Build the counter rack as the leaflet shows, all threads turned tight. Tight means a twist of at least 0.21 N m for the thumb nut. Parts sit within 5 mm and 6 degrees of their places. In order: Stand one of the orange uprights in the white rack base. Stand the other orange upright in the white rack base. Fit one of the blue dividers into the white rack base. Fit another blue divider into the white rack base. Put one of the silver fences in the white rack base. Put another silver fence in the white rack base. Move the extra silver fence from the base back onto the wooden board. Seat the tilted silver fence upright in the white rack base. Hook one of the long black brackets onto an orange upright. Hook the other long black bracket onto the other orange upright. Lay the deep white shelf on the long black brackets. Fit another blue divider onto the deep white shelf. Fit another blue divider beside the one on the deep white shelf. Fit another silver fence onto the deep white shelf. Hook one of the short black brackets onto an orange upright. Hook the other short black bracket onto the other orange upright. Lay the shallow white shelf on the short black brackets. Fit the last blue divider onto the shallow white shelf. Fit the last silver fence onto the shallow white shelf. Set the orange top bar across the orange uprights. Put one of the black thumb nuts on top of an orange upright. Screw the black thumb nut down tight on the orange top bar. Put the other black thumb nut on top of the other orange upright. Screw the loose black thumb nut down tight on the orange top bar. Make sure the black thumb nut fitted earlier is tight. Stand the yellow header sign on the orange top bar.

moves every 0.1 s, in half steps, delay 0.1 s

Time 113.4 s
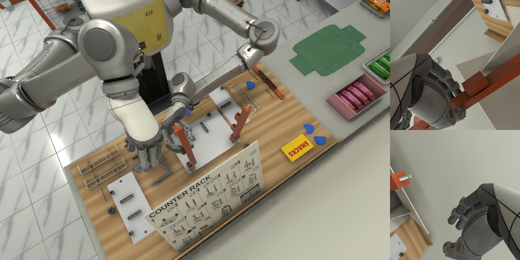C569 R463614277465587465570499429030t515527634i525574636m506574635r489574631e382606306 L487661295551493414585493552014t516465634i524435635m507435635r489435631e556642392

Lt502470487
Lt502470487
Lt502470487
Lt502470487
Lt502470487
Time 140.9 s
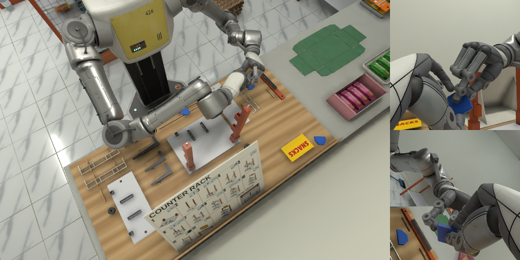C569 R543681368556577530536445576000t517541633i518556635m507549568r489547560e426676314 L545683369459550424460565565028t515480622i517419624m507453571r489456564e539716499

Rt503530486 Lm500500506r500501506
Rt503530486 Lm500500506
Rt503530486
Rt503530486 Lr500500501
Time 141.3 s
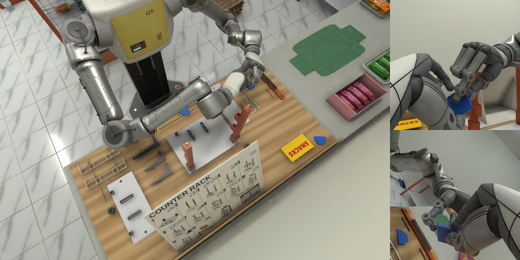C569 R543681368556577530536445576000t517541633i518556635m507549568r489547560e426676314 L545683369459550424460565565029t515481622i517418624m507453579r489457570e539716499

Rt503530486
Rt503530486 L505492509502498498500
Rt503530486 L515478524509498493500
Rt503530486 L532466516515498488500
Rt503530486 L550460486522498482500
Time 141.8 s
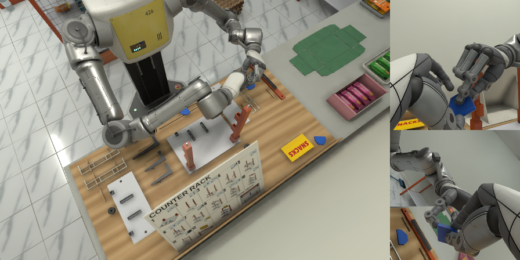C569 R543681367556577530536445576000t517541633i518556635m507549568r489547560e426676314 L546683370460552424460564565029t515481622i517418624m507453580r489457571e541714501

Rt503530486 L562462453527498479500
Rt503530486 L562466433529496479500
R487500494498502500500t503530486 L561472426529496477500
R467502486494504499500t503530486 L559478424529496475500
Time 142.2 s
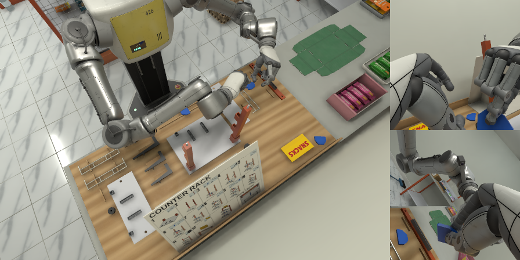C569 R543681367556577530536445576000t517541633i518556635m507549568r489547560e426676314 L559676364470571436468556577029t515481622i517418624m507453580r489457571e560698492

R450506476488510499500t503530486 L550492431527496477500
R439508467480516498500t503530486 L539510444524496481500
R430510464474520495500t503530486 L524526463518496486500
R426512463472522495500t503530486 L508532483511498489500
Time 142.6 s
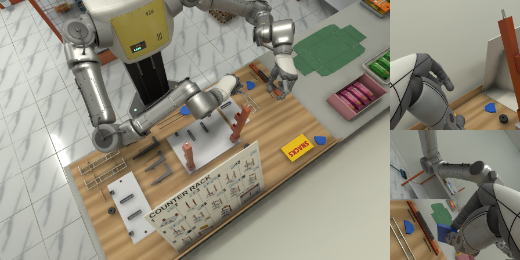C569 R535683362558579519541452577000t517541633i518556635m507549568r489547560e415675310 L571675350483586451474544586029t515481622i517418624m507453580r489457571e573684475

R424514463472522497500t503530486 L498528496507498493500
R424512461470524497500t503530486
R424514459470524497500t503530486
R424516459470524497500t503530486
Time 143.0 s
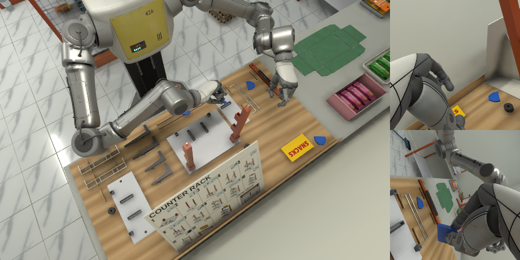C569 R519686353562578492553466578000t517541633i518556635m507549568r489547560e398678307 L573680348488589456475540588029t515481622i517418624m507453580r489457571e573684472

R426518459470524497500t503530486
R426520457470524497500t503530486
R428526460470524497500t503530486
R430534460470524497500t503530486
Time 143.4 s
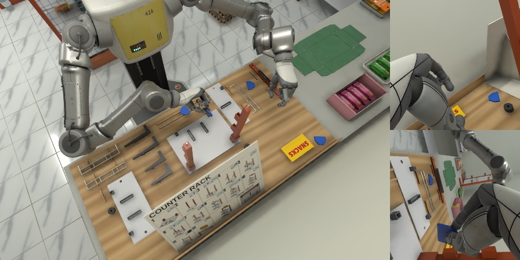C569 R506689344561573469564479574000t517541633i518556635m507549568r489547560e382684309 L573680347488589456474540588029t515481622i517418624m507453580r489457571e573684472

R438546463470524497500t503530486
R445560470470524497500t503530486
R460568479470524499500t503530486
R479570492474520499500t503530486
